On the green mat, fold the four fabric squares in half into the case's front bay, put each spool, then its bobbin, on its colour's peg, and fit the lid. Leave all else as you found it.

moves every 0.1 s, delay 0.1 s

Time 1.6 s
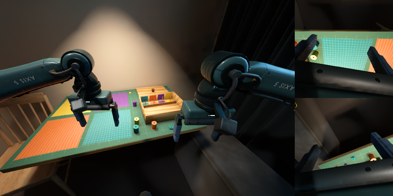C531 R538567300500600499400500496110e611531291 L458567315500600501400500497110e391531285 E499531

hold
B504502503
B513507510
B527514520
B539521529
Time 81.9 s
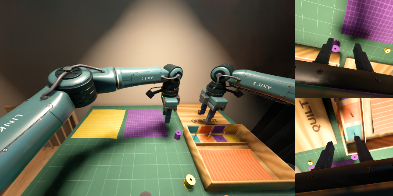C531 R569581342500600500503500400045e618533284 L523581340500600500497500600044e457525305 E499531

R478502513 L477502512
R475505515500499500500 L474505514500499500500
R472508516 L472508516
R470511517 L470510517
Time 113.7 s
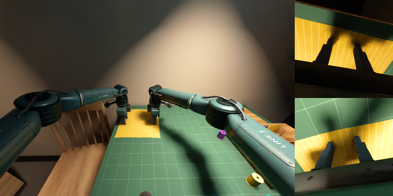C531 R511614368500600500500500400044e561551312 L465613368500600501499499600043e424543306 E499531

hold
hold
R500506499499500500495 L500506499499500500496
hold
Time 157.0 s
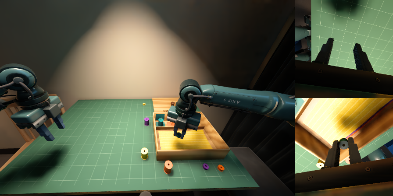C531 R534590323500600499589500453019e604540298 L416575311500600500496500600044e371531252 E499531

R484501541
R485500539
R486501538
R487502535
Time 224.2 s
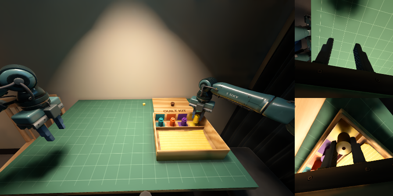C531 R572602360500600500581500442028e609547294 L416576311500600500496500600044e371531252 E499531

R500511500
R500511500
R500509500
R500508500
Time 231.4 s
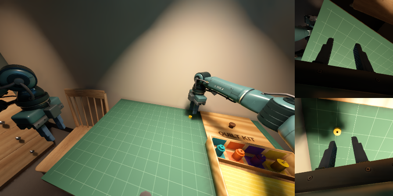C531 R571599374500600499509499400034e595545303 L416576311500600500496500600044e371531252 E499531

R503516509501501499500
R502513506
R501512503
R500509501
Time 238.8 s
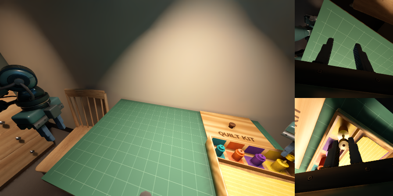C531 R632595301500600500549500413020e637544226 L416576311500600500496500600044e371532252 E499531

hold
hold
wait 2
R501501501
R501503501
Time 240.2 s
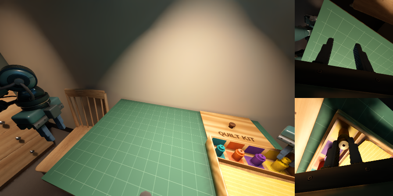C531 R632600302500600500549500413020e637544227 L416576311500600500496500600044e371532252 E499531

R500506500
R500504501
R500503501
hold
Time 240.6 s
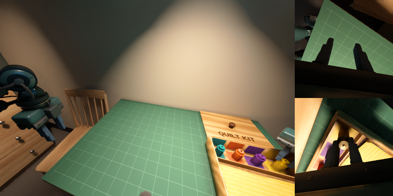C531 R632602302500600499549499413020e637544227 L416576311500600500496500600044e371532252 E499531

hold
hold
R501500500501500500510
hold
R500500500
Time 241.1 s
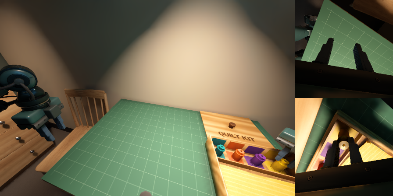C531 R632602302500600500549500413025e637544227 L416576311500600500496500600044e371532252 E499531

hold
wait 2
R500498500
R500495500
R500492500
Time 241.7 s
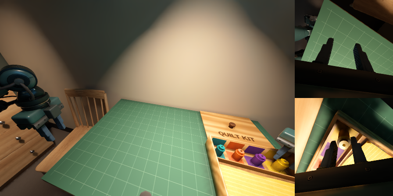C531 R632602302500600500549500413030e637544226 L416576311500600500496500600044e371532252 E499531

R500489500
R500486500
R500484500
R500484501
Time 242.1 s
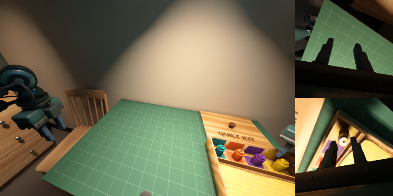C531 R632598302500600500549500413030e637543226 L416576311500600500496500600044e371532252 E499531

R500485502500501500500
R499488507499503500500
R498490512500504500518
R497494518500506500500
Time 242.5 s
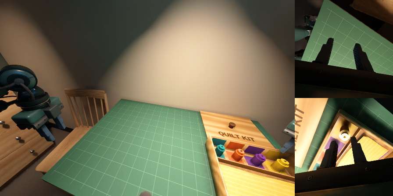C531 R631591304500600500547500412030e637543230 L416576311500600500496500600044e371532252 E499531

R497497523500507500500
R496500528500509500500
R495501531500510500500
R495501534500511500500
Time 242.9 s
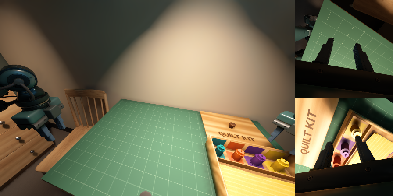C531 R630590314500600500537500407048e637543241 L416576311500600500496500600044e371532252 E499531

R495500536500512500500
R495500537500512500500
R494500538501512500500
R494500538501512500500
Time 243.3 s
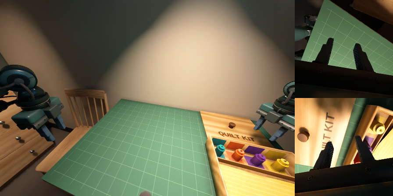C531 R628590327500600499523499403048e635543252 L416576311500600500496500600044e371532252 E499531

R495500537501512499500e488497535 Le500501500
R495501535500512499500e487497533
R495500533500511500500e485497531
R496501529500509500500
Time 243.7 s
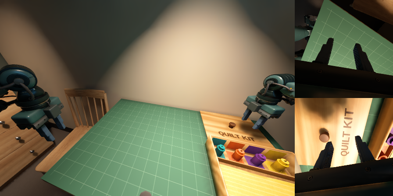C531 R625589342500600500505500400048e630543267 L416576311500600500496500600044e371532252 E499531

R497501526501508500500
R497502520501507500500
R498505515501505500500
R499509509500503499500
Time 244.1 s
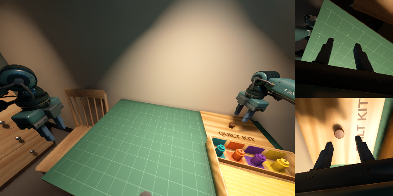C531 R623590353499600500492500400048e623543279 L416576311500600500496500600044e371532252 E499531

R499513504
R500515501
R500516500
R500516500
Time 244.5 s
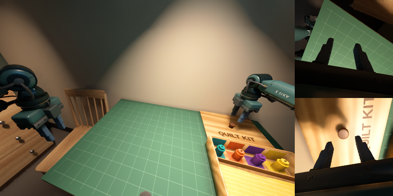C531 R623596355500600500490500400048e622545280 L416576311500600500496500600044e371532252 E499531

R500515500
R500511500
R500507500
hold
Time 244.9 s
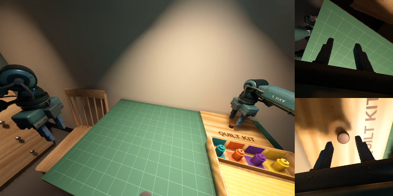C531 R623601355500600500490500400048e622546280 L416576311500600500496500600044e371532252 E499531

hold
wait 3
R501500499
hold
hold
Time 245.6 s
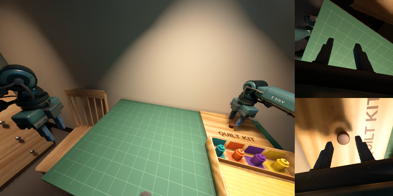C531 R623601355500600500490500400048e622546280 L416576311500600500496500600044e371532252 E499531

hold
E492501
E468503
E434507
E403510
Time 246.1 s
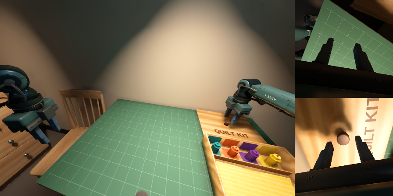C532 R615601362500600500496500400048e619546287 L411576306500600500490500599044e370532244 E496531

E385512
E388512
E410510
hold
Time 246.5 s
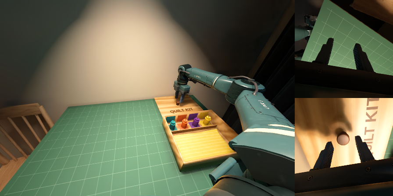C535 R538600400500600500544500410048e577545336 L385575254500600500444500583044e378530179 E467534

hold
hold
hold
hold
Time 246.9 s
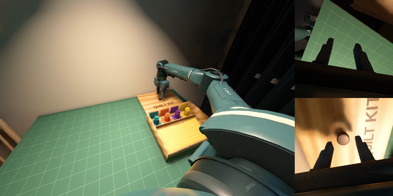C535 R522600403500600500552500415048e567545342 L383574243500600500437500577044e383530168 E462535

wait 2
R500502500
R500504500
R500507500
R500510500500500500496
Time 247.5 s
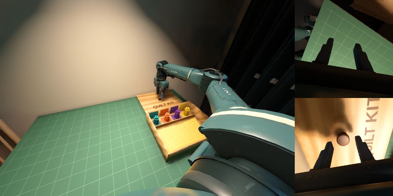C535 R522601403500600500552500415048e567545342 L383574243500600500437500577044e383530168 E462535

R500512501
R500513501500500500495
R500513500
R500512500
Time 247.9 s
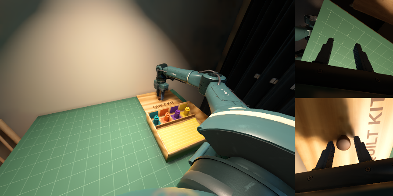C535 R522606403500600500552500415042e566547342 L383574243500600500437500577044e383530168 E462535

R500509500
R500506500
hold
hold
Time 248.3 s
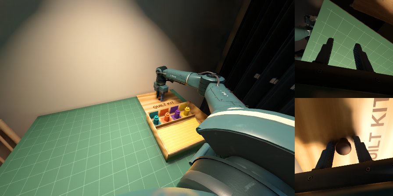C535 R522609403500600500552500415042e566548342 L383574243500600500437500577044e383530168 E462535

R500500500500500500460
R500500500500500500460
R500500500500500500460
hold
hold
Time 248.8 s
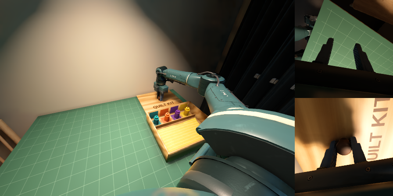C535 R522609403500600500552500415030e566548342 L383574243500600500437500577044e383530168 E462535

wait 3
R500498500
R500496499
R500491498
R500487498
R501483497
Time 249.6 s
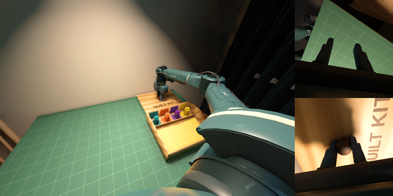C535 R522608402501600500552500415029e567548342 L383574243500600500437500577044e383530168 E462535

R502481497
R501479497
R500478498
R500478499
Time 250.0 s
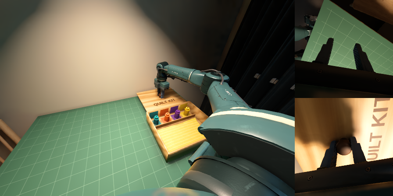C535 R523600401500600500552500415029e569545341 L383574243500600500437500577044e383530168 E462535

R500478500
R500479499
R499479500
R500481499
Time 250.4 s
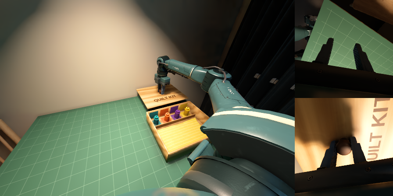C535 R523593401500600500552500415029e569543341 L383574243500600500437500577044e383530168 E462535

R500483499
R501487496
R502489492
R504493488
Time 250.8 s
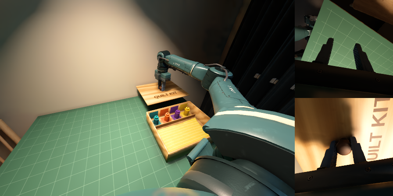C535 R523586400501600500552500415029e569541341 L383574243500600500437500577044e383530168 E462535

R505496485
R505498481
R506499478
R508499476500501501500
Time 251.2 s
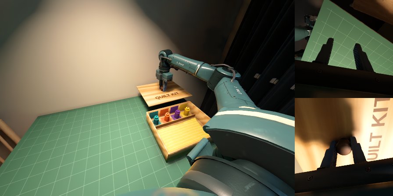C535 R525584393501600500552500415029e577541338 L383574243500600500437500577044e383530168 E462535

R508498474
R508498472
R509498470
R510499469
